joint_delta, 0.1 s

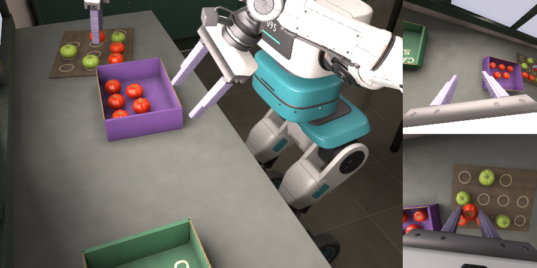R joints 120 47 -114 67 -76 91 37, 569 -396 107, 11 -5 -99, -34 -94 1, 48. L joints 142 61 -111 109 -66 73 59, 482 222 224, 46 -32 -83, 10 -91 41, 75. Torso joints 215. Base. Camera 714 852 673, -30 -71 -63, -92 39 0

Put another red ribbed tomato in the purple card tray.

R511478501567525500565498 L499502499502499499500500 T501 B500500500
